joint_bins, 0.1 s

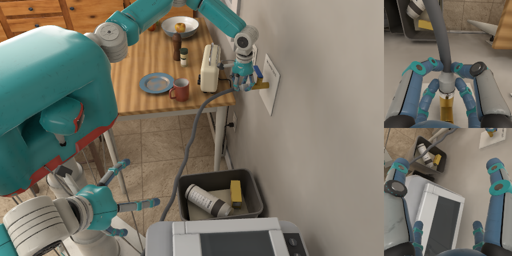R joints 65 48 -40 103 110 -72 39, 431 -59 1194, -10 75 -65, 92 32 23, 126, tips 0 -73 123, 72 0 123, 0 72 123, -72 0 123. L joints 67 108 -97 92 106 -62 -5, 310 650 1007, -2 3 -100, -100 -3 2, 26, tips 0 14 123, 17 0 123, 0 -26 122, -22 0 122. Torso joints 544. Camera 765 -259 1740, -44 57 -69, 80 60 -1

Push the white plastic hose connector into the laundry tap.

128 128 128 128 128 128 128 255 128 128 128 128 128 128 128 128 128 128 128 128 128 127 128 126 129 126 127 18 128 146 136 150 128 140 128 110 138 109 128 138 128
